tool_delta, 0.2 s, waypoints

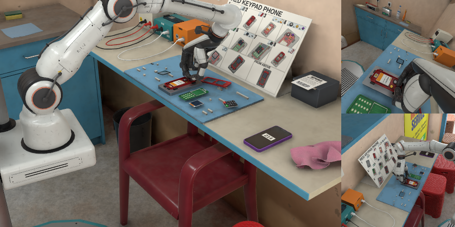R 65 766 1610, -14 96 -24, -56 13 82, 0, tips 24 52 155, 26 78 157, 9 62 98, -14 58 86, -31 57 78. Base. Camera 791, -1 49 87, 100 2 0

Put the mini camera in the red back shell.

R500500501500500500501t500498500i499504500m500500500r500500500l501500500 B500500500
